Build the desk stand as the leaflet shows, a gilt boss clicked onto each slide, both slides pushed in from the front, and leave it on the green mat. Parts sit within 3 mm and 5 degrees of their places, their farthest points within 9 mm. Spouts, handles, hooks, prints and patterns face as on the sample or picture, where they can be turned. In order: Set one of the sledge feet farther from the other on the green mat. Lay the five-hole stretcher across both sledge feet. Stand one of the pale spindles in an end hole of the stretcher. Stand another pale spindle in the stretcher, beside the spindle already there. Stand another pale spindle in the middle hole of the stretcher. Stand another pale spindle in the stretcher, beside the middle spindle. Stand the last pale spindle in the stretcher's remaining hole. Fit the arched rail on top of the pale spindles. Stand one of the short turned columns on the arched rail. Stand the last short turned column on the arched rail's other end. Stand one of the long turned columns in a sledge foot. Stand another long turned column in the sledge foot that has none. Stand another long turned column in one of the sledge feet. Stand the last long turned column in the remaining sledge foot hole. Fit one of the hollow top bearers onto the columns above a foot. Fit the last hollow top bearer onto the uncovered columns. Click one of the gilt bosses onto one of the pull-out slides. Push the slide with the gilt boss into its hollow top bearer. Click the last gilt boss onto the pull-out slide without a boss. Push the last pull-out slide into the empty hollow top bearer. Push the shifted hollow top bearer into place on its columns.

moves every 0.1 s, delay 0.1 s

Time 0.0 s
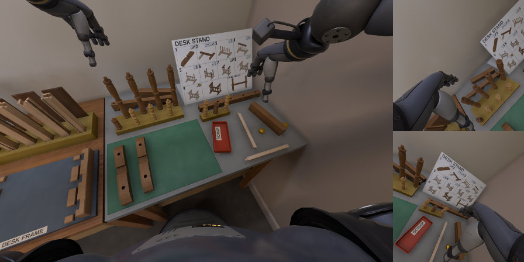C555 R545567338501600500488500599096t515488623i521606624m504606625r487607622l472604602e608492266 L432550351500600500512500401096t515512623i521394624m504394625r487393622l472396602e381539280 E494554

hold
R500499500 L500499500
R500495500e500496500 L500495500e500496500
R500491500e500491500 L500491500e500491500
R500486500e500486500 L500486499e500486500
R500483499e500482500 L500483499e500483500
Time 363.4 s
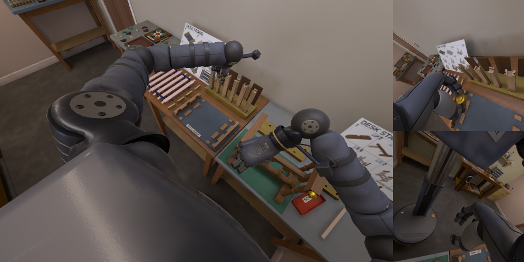C560 R540621284498600497406497465028t515525624i524569625m506569625r490541566l479539559e604595236 L521623396499600502519502402019t514474624i524440625m506439625r490458556l478458551e447574350 E542560

E347487
E351487
E366488
E391490
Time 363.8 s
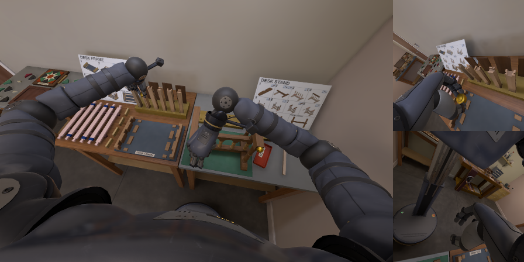C557 R502622296500600496444497417028t515525624i524569625m506569625r490541566l479539559e582596295 L421624376498600501573502432019t514474624i524440625m506439625r490458556l478458551e388575295 E506557

E425493
hold
hold
hold
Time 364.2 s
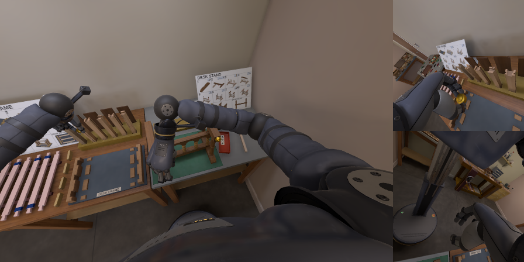C555 R477623291501600497480497402028t515525624i524569625m506569625r490541566l479539559e552597321 L373625334498600501593502464019t514474624i524440625m506439625r490458556l478458551e372576248 E484555

hold
hold
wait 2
R503500503500503500500t500502500
R506500506500506500500t500506499i500498500m500498500r500500498l500500499
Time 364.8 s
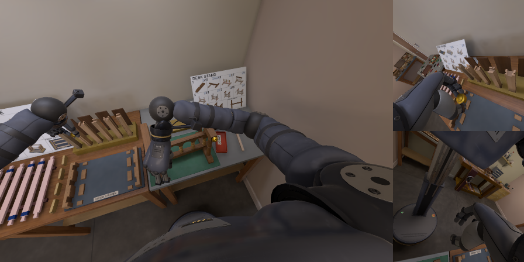C555 R476623291501600497482497402028t515525624i524569625m506569625r490541566l479539559e550597322 L371625332498600500594502466019t514474624i524440625m506439625r490458556l478458551e372576245 E482555

R511500512500511500500t500502500i499500500m501500500r500499500l501500500
R515500517500515500500t500505499i500498500m500498500r500500499l500500499
R518500520501518500500t500497500i500500501m500500501r500500501l500500501
R519500521501519500500
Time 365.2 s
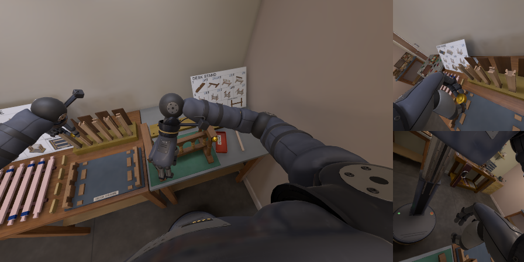C555 R480623296501600497467497406024t515529624i523568625m506568625r490540565l479539559e559597321 L371625332498600501594502466019t514474624i524440625m506439625r490458556l478458551e372576245 E482555

R519500521500519500500t500497501
R518499521500520501500
R518499521500520501500i500500499m500500499
R518499522500519500500
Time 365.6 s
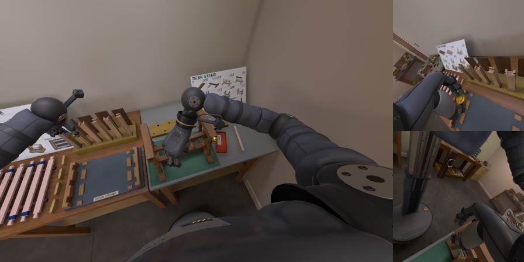C555 R488623305500600497442497419026t515526624i524568626m506568626r490540566l478539560e574596319 L371625332498600501594502466019t514474624i524440625m506439625r490458556l478458551e372576245 E482555

R518499522500519500500
R518499521500519500500
R518500520500519500500
R518500521500519500500
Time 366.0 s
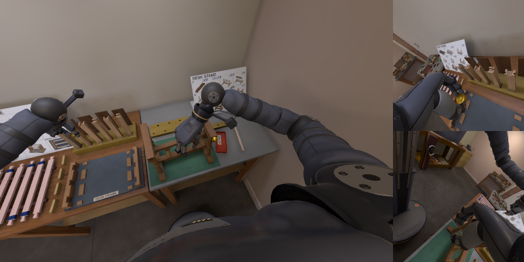C555 R495622314498600497421497438026t515526625i524568625m506568625r490540566l478539560e587594315 L371625332498600500594502466019t514474624i524440625m506439625r490458556l478458551e372576245 E482555

R517500520500519500500
R517500520500519500500
R517501520500519500500
R517501520500520500500
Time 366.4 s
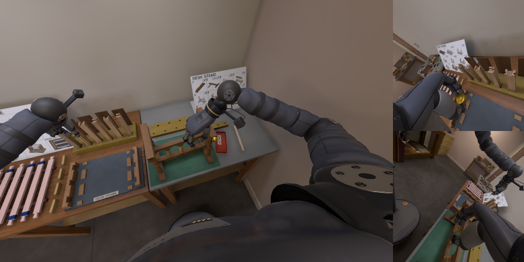C555 R503622323498600498407497463026t515526625i524568625m506568625r490540566l478539560e597591310 L371625332498600501594502466019t514474624i524440625m506439625r490458556l478458551e372576245 E482555

R517502519500520500500
R517502518500519500500
R516503518500519500500 Lt502484496i498509497
R516504518500519500500
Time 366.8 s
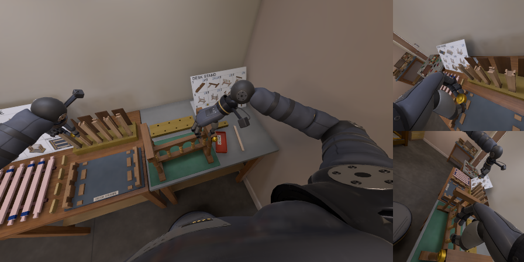C555 R510623331497600498400497491026t515526625i524568625m506568625r490540566l478539560e606588305 L371625332498600500594502466019t514474624i524440625m506439625r490458556l478458551e372576245 E482555

R516504517500519500500
R516505517500519500500
R516505516500519500500
R516506516500520500500
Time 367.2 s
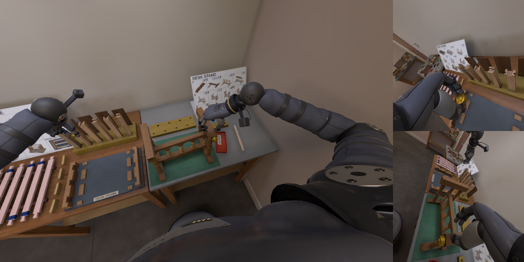C555 R516625339496600499402497520026t515526625i524568625m506568625r490540566l478539560e612584300 L371625332498600500594502466019t514474624i523440625m506439625r490458556l478458551e372576245 E482555

R515507515500520499500
R515508515500519499500
R515508515500519500500
R515508514500519500500
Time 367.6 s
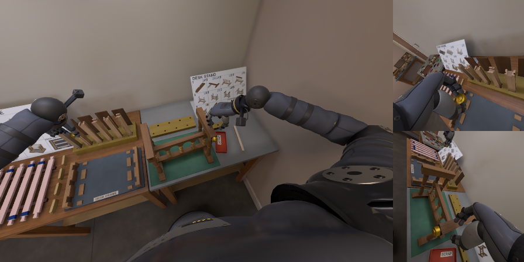C555 R523628345497600500412497547026t515526625i524568625m506568625r490540566l478539560e616582296 L371625332498600501594502466019t514474624i523440625m506439625r490458556l478458551e372576245 E482555

R515509513500519500500
R515510513500519500500
R514511513500520500500
R514511513500520499500
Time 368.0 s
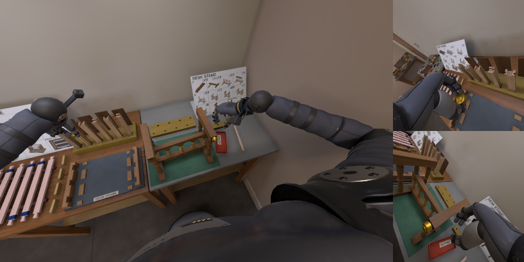C555 R529631352496600500428497570026t515526625i524568625m506568625r490540566l478539560e618582294 L371625332498600501594502466019t514474624i523440625m506439625r490458556l478458551e372576245 E482555

R513512512499519499500
R514513511499519500500
R514513511500519500500
R513513511500519499500
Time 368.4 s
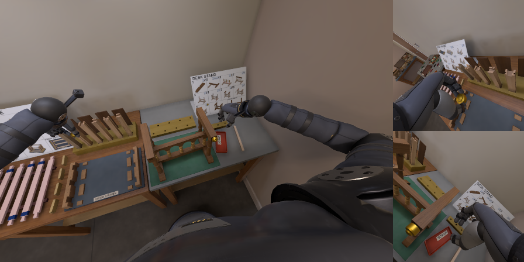C555 R536637357496600501455498589026t515526625i524568625m506568625r490540566l478539560e617587291 L371625332498600500594502466019t514474624i523440625m506439625r490458556l478458551e372576245 E482555

R513515510500519499500
R513515510500519500500
R513516510500520500500
R512516509500520499500
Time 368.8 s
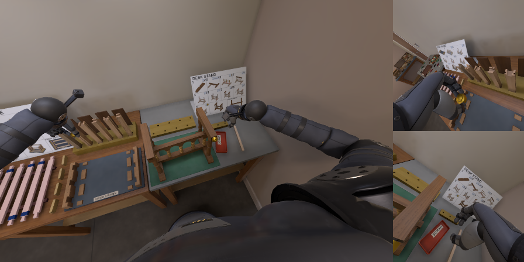C555 R541643361497600501478498597026t515526625i524568625m506568625r490540566l478539560e615591290 L371625332498600500594502466019t514474624i523440625m506439625r490458556l478458551e372576245 E482555

R513517508500519499500e490513501
R513517509500519499500
R512517509500519499500
R512518508499519500500
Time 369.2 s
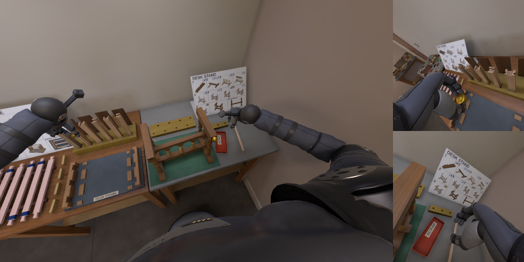C555 R547650366498600502507498600026t515526625i524568625m506568625r490540566l478539560e611597290 L371625332498600500594502466019t514474624i523440625m506439625r490458556l478458551e372576245 E482555

R512518507499519500500
R512519507500519499500
R511520507500519499500
R511520507500519499500
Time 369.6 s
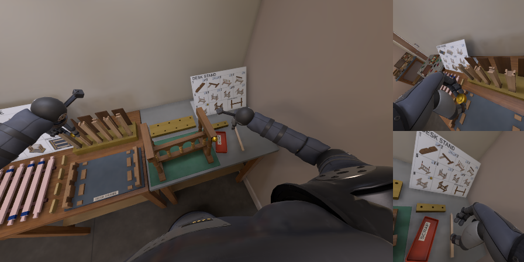C555 R552658369499600501535499594026t515526625i524568625m506568625r490540566l478539560e604604290 L371625332498600501594502466019t514474624i523440625m506439625r490458556l478458551e372576245 E482555

R512520506500520499500
R512521506500520500500
R511522506500519500500
R511522505500519499500
